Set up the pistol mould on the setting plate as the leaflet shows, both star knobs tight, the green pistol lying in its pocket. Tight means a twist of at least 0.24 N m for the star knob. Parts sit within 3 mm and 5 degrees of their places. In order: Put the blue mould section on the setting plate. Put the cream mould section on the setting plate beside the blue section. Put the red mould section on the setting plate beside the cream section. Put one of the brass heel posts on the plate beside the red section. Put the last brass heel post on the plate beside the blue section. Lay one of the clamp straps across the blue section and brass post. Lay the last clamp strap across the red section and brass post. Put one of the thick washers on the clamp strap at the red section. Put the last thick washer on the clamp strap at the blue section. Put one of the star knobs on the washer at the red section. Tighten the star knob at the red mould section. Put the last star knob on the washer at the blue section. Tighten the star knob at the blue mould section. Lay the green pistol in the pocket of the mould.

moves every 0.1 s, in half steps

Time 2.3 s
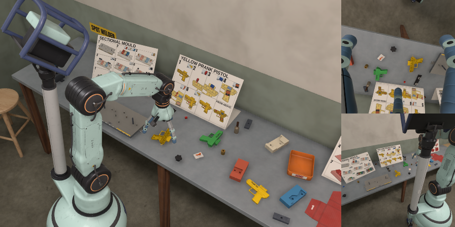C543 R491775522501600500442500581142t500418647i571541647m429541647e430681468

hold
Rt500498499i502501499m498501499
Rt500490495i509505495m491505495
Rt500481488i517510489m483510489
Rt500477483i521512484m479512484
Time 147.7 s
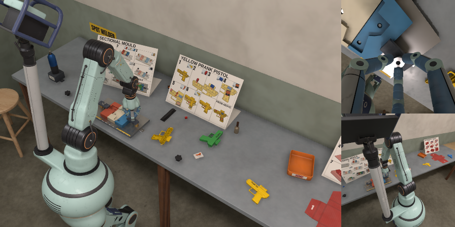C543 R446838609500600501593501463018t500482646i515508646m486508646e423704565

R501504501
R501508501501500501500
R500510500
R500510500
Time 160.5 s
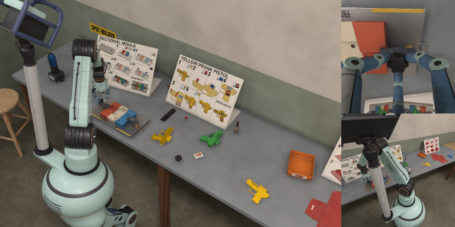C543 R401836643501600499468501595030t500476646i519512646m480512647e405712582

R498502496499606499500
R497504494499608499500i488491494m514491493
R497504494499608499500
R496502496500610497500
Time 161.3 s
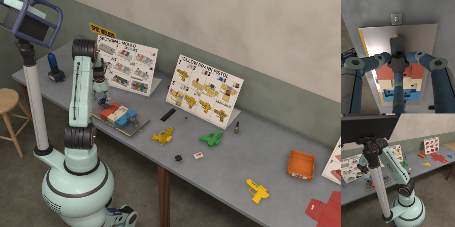C543 R401836643501600499597500524031t500477646i520512646m481512647e405712582

R496504499499610499500
R496502499499608499500
R499502499500608497500
R499504499500610497500m513489493
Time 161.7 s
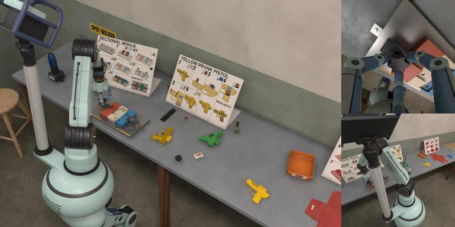C543 R400837643501600499584498445030t500476646i521511646m482512646e405712582

R497502500501608499500
R497502500501610499500
R499502499500582500500t500505498i493496497m506495497
Rt500501500i499500500m500501500
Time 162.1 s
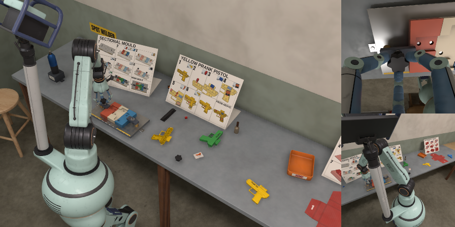C543 R400837643501600499531499405031t500475646i522511646m482512646e405712582

R500502500500500500500t500498500i502502500m498502500
R500502500500488500500t500497500i503503500m496502500
R500502500499464501500t500496500i503502500m496502500
R500500500499428501500
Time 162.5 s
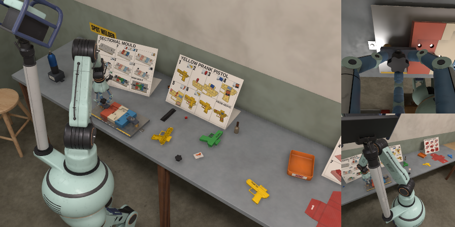C543 R400837643500600499549499413039t500471646i525514647m478514647e405713582

R500498500500404500500t500499500i502501500m496502500
R500498500500396500500i501501500m497501500
R500500500499396501500
R500500500499396501500t500499500
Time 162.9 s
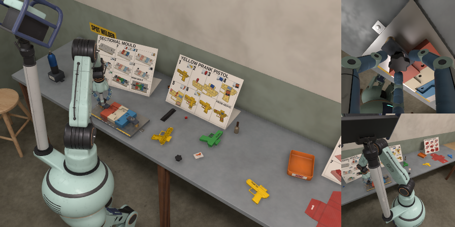C543 R400837642501600499596498473043t500471646i526514647m475515647e404712582

R500500500500396503500
R500500500500396503500
R500500500499394501500
R500500500499396501500
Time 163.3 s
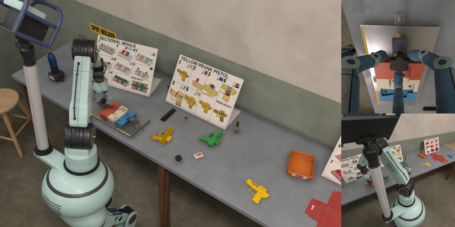C543 R400837642501600499586500550044t500470646i526515647m475515647e404712582

R500500500499398501500
R500500500499396501500
R499500501500396503500
R500500500500396503500
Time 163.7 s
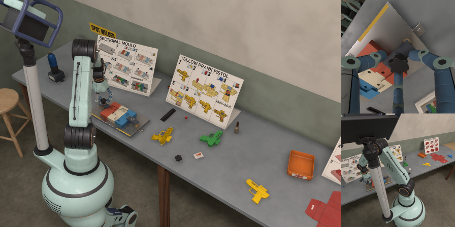C543 R400837643501600499526501597044t500470646i526515647m475515647e404712582

R500500500499396501500
R500500500499394501500
R500500500499394501500
R500500500499396501500
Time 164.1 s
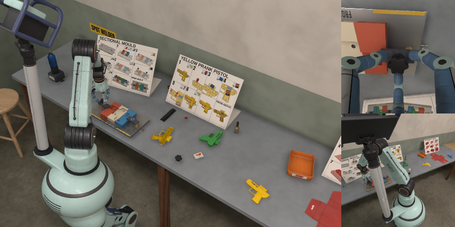C543 R400837643501600499448502585044t500470646i526515647m475515647e404712582

R500500500499398501500
R500500500500398503500
R500500500500396503500
R500500500500394500500
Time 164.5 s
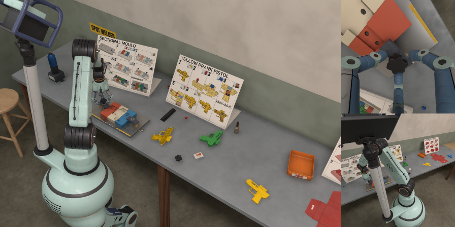C543 R400837643501600499403501523044t500470646i526515647m475515647e405712582

R500500500500394500500
R500500500500398503500
R500500500500396503500
R500500500499396501500
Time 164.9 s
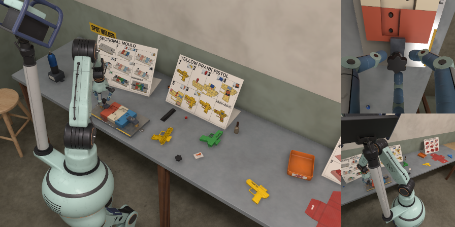C543 R400837643501600499415500447044t500470646i526515647m475515647e405712582

R500500500499398501500
R500500500499398501500t500504500i495498500m504497500
R500500500501398501500
R500500500501406501500t500504500i495498500m504497500
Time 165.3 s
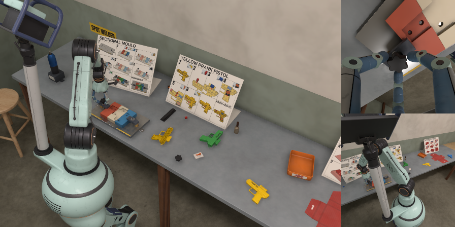C543 R400837643501600499469499405038t500473646i523513647m477514647e404712582

R500500500500446500500t500504500i495497500m504497500
R500500500500482500500t500499500i496497500m504497500
Ri500499500m504497500
Rt500502499i497497498m502499499
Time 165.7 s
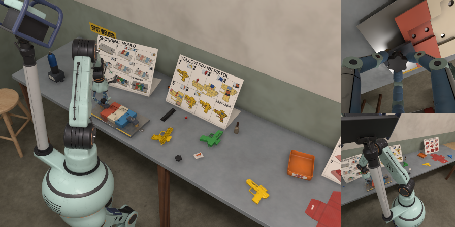C543 R400836642501600499493499400034t500472647i521513647m480511647e404712582

R500502500500512500500t500508498i491494496m508496496
R500502500500554500500t500512496i486491493m512493493
R500500500500598500500t500511496i485491493m513492493
R500500500500614497500t500512495i485491492m513492493
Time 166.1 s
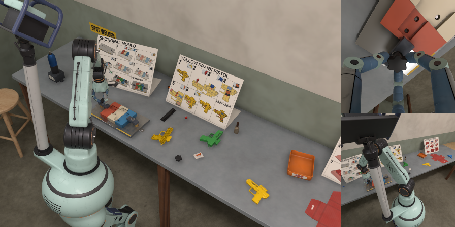C543 R400837643501600499445499417030t500475646i519512646m482510646e405712582

R500500500500618497500t500514495i483490491m515491492
R501500499501616499500t500515494i482489490m517490491
R501500499501620499500t500516494i481488490m518490490
R501500499499618499500i482488490
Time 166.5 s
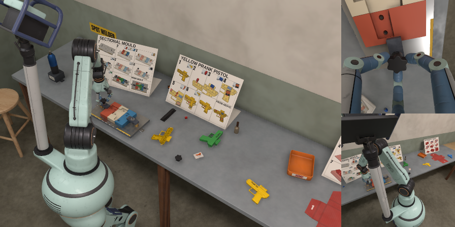C543 R400837643501600499400501491029t500475646i518512646m481510646e404712582

R501500496499620499500
R501500496500618497500
R501500496500620497500
R500500494501620499500
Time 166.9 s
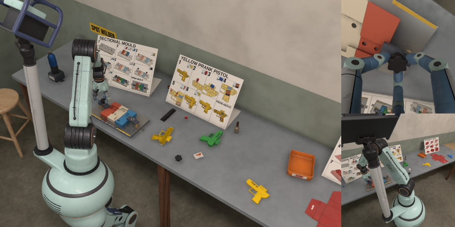C543 R400837643501600499431502573029t500476646i518513646m481511646e404713583

R500500494500618500500
R498500496499616499500t500514494i484486491
R498500496499618499500
R497500494500618497500
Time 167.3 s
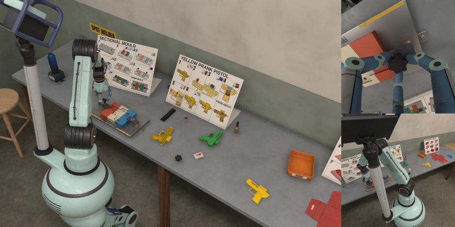C543 R401837643501600499514501599029t500476646i518514646m481511646e405713583

R497500494500616497500
R497500494501618499500
R496500496501618499500i483485490m519488490
R496500496499616499500
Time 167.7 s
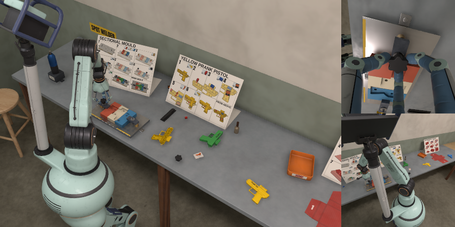C543 R401837643501600499586499550030t500477646i518514646m482512646e405713582

R497500497499616499500
R497500497501616499500
R496500499501618499500
R496500499499618499500
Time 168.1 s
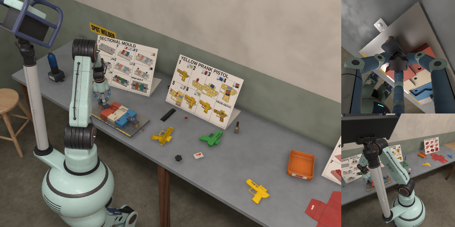C543 R401837643501600499594499465029t500476646i519513647m482512646e405713582

R496500499499620499500
R497500500501620499500
R497500500501606499500t500510496i487490493m512491494
R497500500500560500500t500503499i496497499m504498499
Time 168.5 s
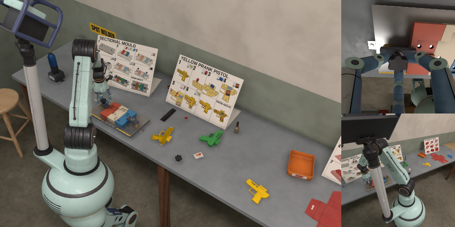C543 R400837642501600499540499408030t500475646i520512647m483512646e405713582

R499500501500514500500t500499500i501501500m499501500
R499500501500492500500t500497500i502502500m497502500
R500500500500476500500t500495500i505503500m494503500
R500500500499438501500t500495500i505502500m493503500
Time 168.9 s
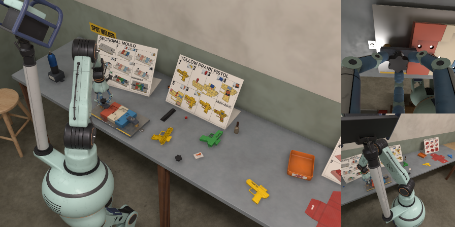C543 R400837643501600499551499414039t500471646i524515647m478514646e405713582

R500500500499402501500t500498500m495501500
R500500500499386501500i502500499m497500500
R500500500500384503500
R500500500500386503500i500499500
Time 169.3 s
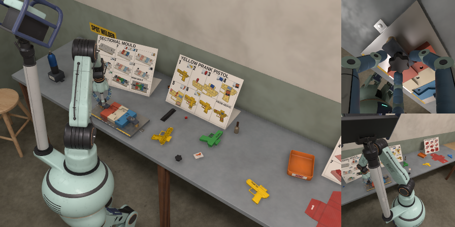C543 R400837643501600499598499482044t500470646i526516646m475515646e404713582

R500500500499384501500
R500500500499384501500
R500500500500384503500
R500500500500384503500
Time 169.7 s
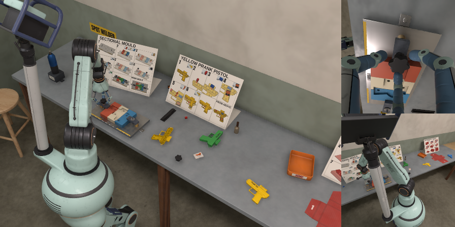C543 R400837643501600499576500565044t500470646i526515647m474515646e404713582

R500500500499382501500
R500500500499386501500
R500500500500384503500
R500500500500384503500
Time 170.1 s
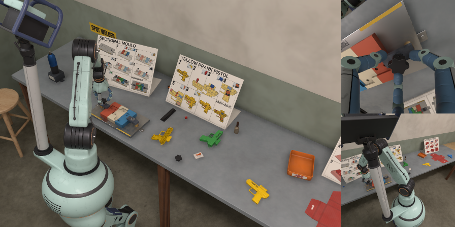C543 R400837643501600499497501600044t500470646i526515647m474515646e405713582

R500500500499384501500
R500500500499384501500
R500500500499386501500
R500500500499382501500
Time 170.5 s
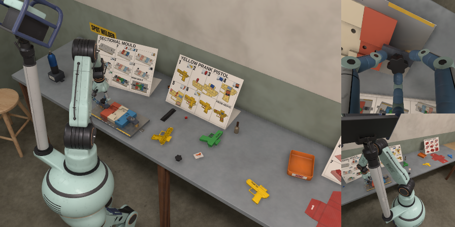C543 R400837643501600498421502562044t500470646i526515647m474515646e405713582

R500500500500384503500
R500500500500384503500
R500500500499386501500
R500500500499384501500
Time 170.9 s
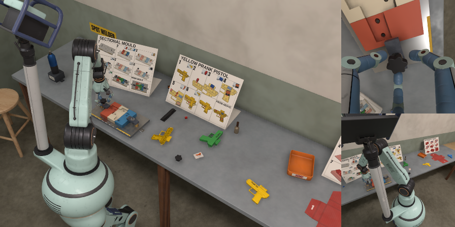C543 R400837643501600498402500478044t500470646i526515647m474515646e405713583

R500500500500382503500
R500500500500382503500
R500500500501386501500t500504500i495497500m504498500
R500500500501386501500
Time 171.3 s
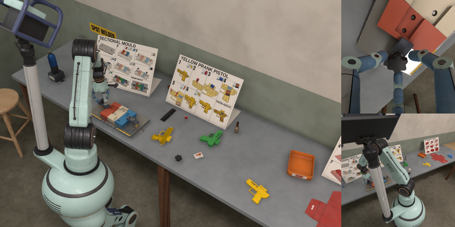C543 R400837643501600499455499410040t500472646i524514647m476514646e405713582

R500500500499394501500t500504500i495497500m504498500
R500500500499436501500t500504500i495497500m504497500
Rt500499500i498499500m504497500
Ri500499499m504497500
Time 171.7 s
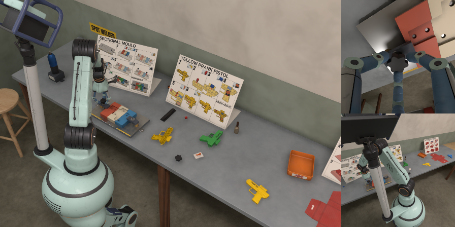C543 R400837642501600498493498400034t500473647i521513647m480511647e405713583

R500500500500500500500t500501500i498498499m501500500
Rt500508498i491494496m507496497
R500500500501512499500t500511497i487492495m511494495
R500500500501554499500t500511496i486491494m512493494
R500500500501596499500t500511496i485491493m513492493
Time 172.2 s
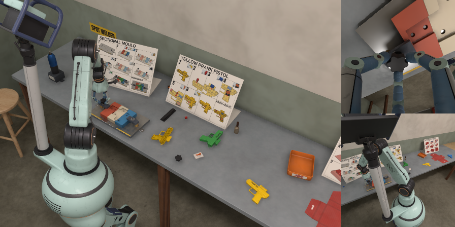C543 R400837643501600499475499403030t500475647i520512647m482511646e404713582

R500500500500616497500t500512495m513492493
R500500500499620499500t500513494i483489491m515491492
R501500499501618499500t500515494i482488490m517491491
R501500499501620499500t500516493i481488489m518490490
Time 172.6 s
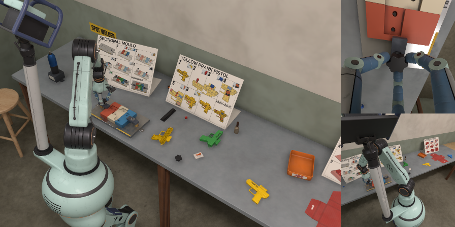C543 R400837643501600499410500457030t500475646i519512646m482510646e404713582

R500500497500620497500
R501500496499620499500i482488490
R501500496500616500500
R501500496500618497500
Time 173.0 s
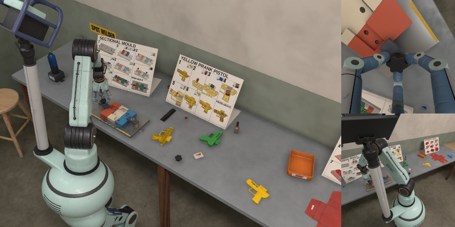C543 R400837643500600499410501544029t500475646i518513646m481510646e405713583

R500500494500620497500
R500500494499618499500t500515494i483486490
R500500494499620499500
R498500493500618497500
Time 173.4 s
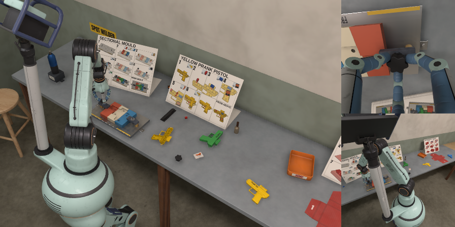C543 R401837643501600499480501598029t500476646i518513646m481511646e405713583

R497500494500618497500
R497500494500616500500
R497500494500618500500
R496500496499618499500
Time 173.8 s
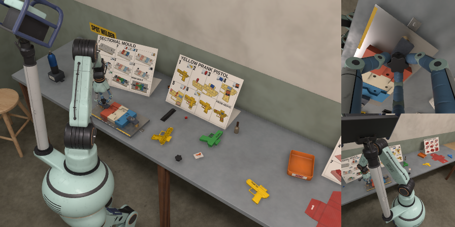C543 R401837643501600499564500577029t500477646i518514646m482512646e405713583

R496500496499618499500
R496500496500620497500
R496500499500618497500
R496500499501618499500
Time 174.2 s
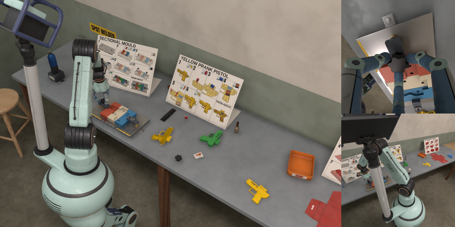C543 R401837643501600499600499498029t500477646i519513646m482512646e404713583

R496500499501618499500
R496500499500618500500
R497500500500618500500
R497500500500608497500t500510496i486489493m512491493
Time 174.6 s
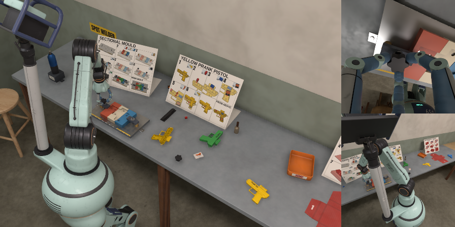C543 R400837643501600499560499420029t500476646i520513646m483512646e405713583

R497500500500558497500t500503499i496497499m504497499
R497500500500512500500t500499500i501501500m499501500
R500500500499492501500t500497500i502502500m497502500
R500500500499476501500t500495500i504503500m494503500
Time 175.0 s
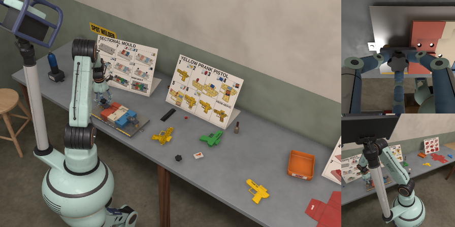C543 R400837643501600498541498409034t500474646i522514647m481513646e404713583

R500500500501438501500t500495500i505502500m493503500
R500500500501402501500t500498500m494502500
R500500500499388501500i502500499
R500500500499386501500m499500500
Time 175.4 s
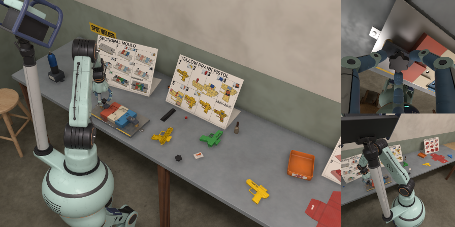C543 R400837642501600499587498451044t500470646i526516647m474516646e404713583

R500500500500384503500i500499500
R500500500500384503500
R500500500499384501500
R500500500499384501500
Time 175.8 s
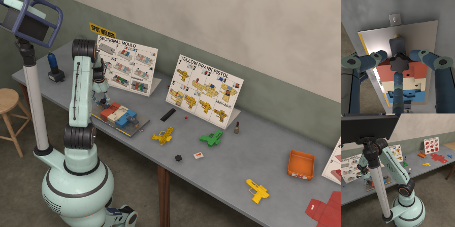C543 R400837642501600499593499537044t500470646i526515647m474515646e404713582

R500500500499384501500
R500500500499386501500
R500500500500386503500
R500500500500386503500
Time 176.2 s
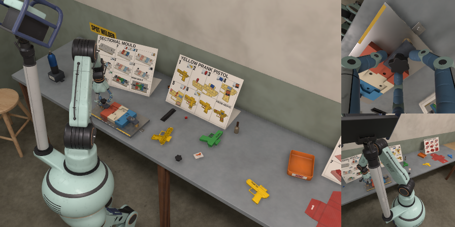C543 R400837642501600499530501595044t500470646i526515647m474515646e404713582

R500500500499386501500
R500500500499382501500
R500500500499382501500
R500500500499384501500
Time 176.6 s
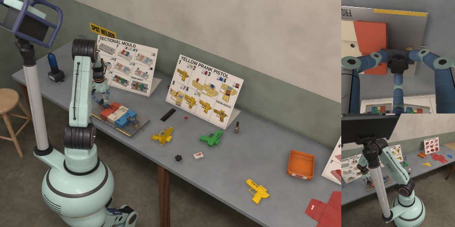C543 R400837642501600499445502583044t500470646i526515647m474515646e404713582

R500500500499386501500
R500500500500386503500
R500500500500386503500
R500500500499382501500
